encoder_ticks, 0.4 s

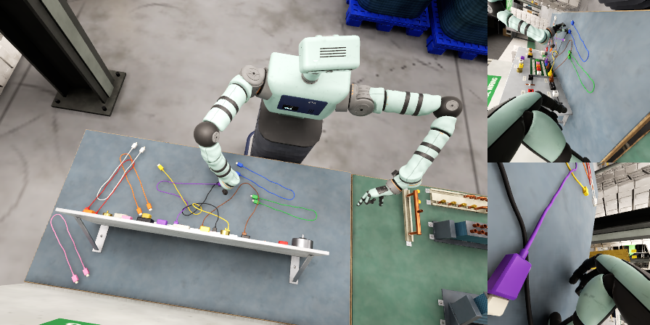R joints 102 46 -142 101 138 -80 171, 323 -315 3, -47 16 -87, -32 -95 -1, 32, tips 15 4 92, 14 62 91, 6 37 62. L joints 21 109 -34 117 148 -29 -92, 436 368 172, 50 8 -86, -17 99 0, 61, tips 13 11 103, 13 -89 104, 6 -36 62. Torso joints 235. Base. Camera 767 -200 1290, -36 0 -93, -15 99 6
3211,2571,428,3200,3620,1143,3995,32,15,4,92,14,62,91,6,37,62,2287,3291,1658,3385,3730,1721,997,61,13,11,103,13,-89,104,6,-36,62,235,0,0,2048

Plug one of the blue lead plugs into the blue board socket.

3253,2586,418,3236,3637,1127,4004,22,17,15,90,14,62,91,6,36,62,2286,3292,1658,3386,3731,1722,995,60,13,10,103,12,-88,104,6,-36,62,236,0,0,2048
